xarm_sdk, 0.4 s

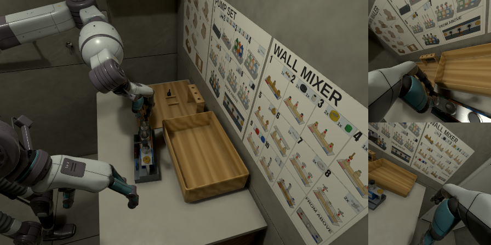R 613 -354 1209, 0 0 -100, 100 0 0, 119, tips 21 -14 152, 30 130 154, 6 130 154. L 699 60 1101, -3 -1 -100, -64 -77 3, 6, tips 29 -38 153, 30 -74 155, 9 -56 79. Camera 765 -637 1711, 10 72 -69, 99 -11 2
right.set_servo_cartesian([613.0, -354.0, 1209.1, 179.7, 0.0, 90.0])
right.set_gripper_position(850)
right.move_thumb(21.3, -13.7, 151.9)
right.move_index(29.9, 129.7, 153.6)
right.move_middle(5.8, 130.3, 154.5)
left.set_servo_cartesian([698.5, 59.6, 1100.7, 178.5, 0.7, -39.9])
left.set_gripper_position(44)
left.move_thumb(28.6, -38.3, 152.8)
left.move_index(29.7, -73.5, 155.2)
left.move_middle(8.5, -56.2, 78.6)

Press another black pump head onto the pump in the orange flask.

right.set_servo_cartesian([612.7, -354.0, 1209.4, 179.7, -0.1, 90.1])
right.move_thumb(21.2, -13.5, 151.9)
right.move_index(30.0, 129.5, 153.6)
right.move_middle(5.7, 130.2, 154.5)
left.set_servo_cartesian([695.4, 33.2, 1112.9, 178.5, 1.4, -22.3])
left.set_gripper_position(0)
left.move_thumb(32.3, -64.7, 142.9)
left.move_index(29.0, -46.3, 143.3)
left.move_middle(8.6, -56.1, 78.3)
